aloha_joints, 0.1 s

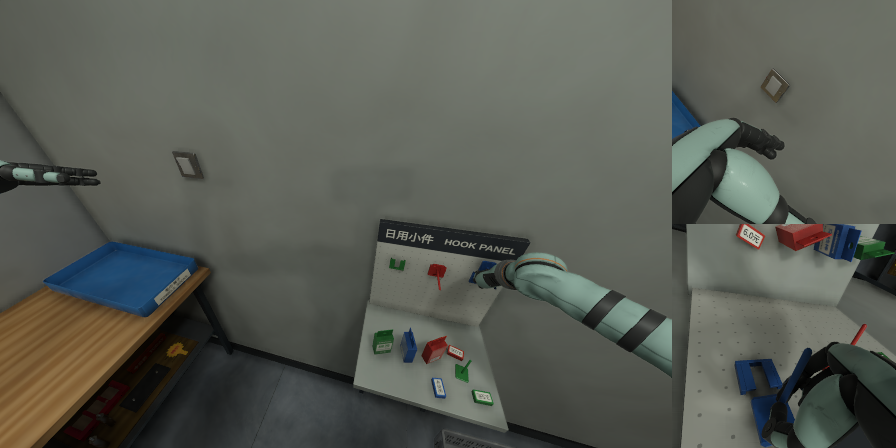R joints 54 57 -57 90 63 -54 -69, 620 -271 287, 90 -30 -33, -3 69 -72, 0, tips 15 31 90, 16 45 91, 6 37 54. L joints -49 69 89 122 128 -73 114, 279 465 624, 67 -70 -26, -63 -72 30, 81, tips 13 10 103, 18 -89 104, 3 -89 105. Torso joints 400. Base. Camera 82 24 750, 80 21 -57, 26 -97 0
[-0.857, 1.208, 1.545, 2.129, 2.231, -1.268, 1.998, 1.00, 0.013, 0.010, 0.103, 0.018, -0.089, 0.104, 0.003, -0.089, 0.105, 0.949, 0.998, -1.002, 1.576, 1.102, -0.940, -1.200, 0.00, 0.015, 0.031, 0.090, 0.016, 0.045, 0.091, 0.006, 0.037, 0.054, 0.400, 0.000, 0.000, 0.000]

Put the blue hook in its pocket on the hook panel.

[-0.857, 1.208, 1.545, 2.129, 2.231, -1.268, 1.998, 1.00, 0.013, 0.010, 0.103, 0.018, -0.089, 0.104, 0.003, -0.089, 0.105, 0.954, 0.987, -1.007, 1.551, 1.111, -0.924, -1.229, 0.00, 0.015, 0.034, 0.088, 0.017, 0.042, 0.090, 0.006, 0.037, 0.054, 0.400, 0.000, 0.000, 0.000]
